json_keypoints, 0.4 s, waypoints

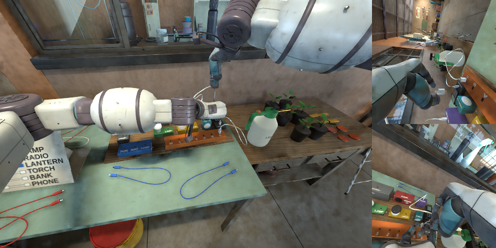R 766 -29 325, -1 0 -100, 100 5 -1, 0, tips 24 49 134, 28 65 136, 9 56 79. L 759 -41 195, 79 2 -62, -18 96 -20, 12, tips 21 -35 153, 23 -80 154, 9 -55 93. Base. Camera 232 12 577, 75 10 -66, 14 -99 0
{"right": {"points": [767.1, -29.0, 445.3, 756.4, -29.4, 325.4, 776.3, -28.3, 325.3], "thumb": [24.0, 48.6, 134.3], "index": [27.8, 64.7, 135.8], "middle": [8.9, 55.7, 79.4]}, "left": {"points": [665.1, -43.5, 269.1, 756.6, -26.0, 191.8, 762.2, -56.5, 198.1], "thumb": [21.4, -35.5, 153.2], "index": [23.2, -80.3, 154.5], "middle": [8.8, -54.6, 93.1]}, "base": [0.0, 0.0, 0.000]}

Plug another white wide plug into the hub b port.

{"right": {"points": [767.1, -29.0, 445.6, 756.2, -29.4, 325.7, 776.4, -28.3, 325.6], "thumb": [25.1, 54.3, 131.5], "index": [28.7, 59.8, 133.1], "middle": [8.9, 55.0, 79.5]}, "left": {"points": [669.3, -29.6, 254.4, 765.8, -14.4, 182.9, 771.0, -44.6, 190.5], "thumb": [21.4, -34.8, 153.2], "index": [23.1, -80.6, 154.5], "middle": [8.8, -54.6, 93.2]}, "base": [0.0, 0.1, 0.000]}
